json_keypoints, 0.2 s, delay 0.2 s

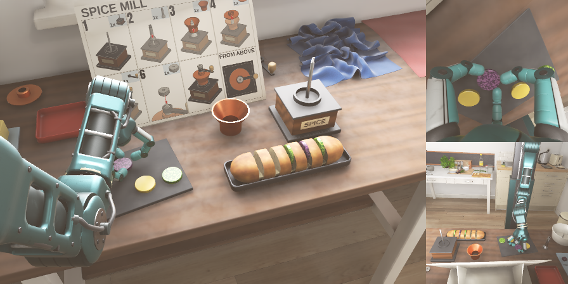R 534 -86 15, 1 -17 -99, -83 -55 8, 37, tips 0 -34 141, 13 8 129, -27 15 136. Base. Camera -111 -169 681, 71 -12 -70, -19 -98 -3
{"arm": {"points": [532.1, -65.6, 133.5, 557.4, -70.4, 13.0, 510.4, -101.5, 17.6], "thumb": [0.0, -33.7, 140.8], "index": [13.2, 7.6, 129.3], "middle": [-26.7, 15.4, 136.2]}, "base": [0.0, 0.0, 0.000]}

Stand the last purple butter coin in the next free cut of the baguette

{"arm": {"points": [527.3, -66.6, 159.5, 557.6, -76.7, 39.9, 506.9, -109.8, 45.3], "thumb": [0.0, -31.3, 139.6], "index": [23.4, 13.4, 135.1], "middle": [-25.0, 13.8, 135.8]}, "base": [0.1, 0.0, 0.000]}
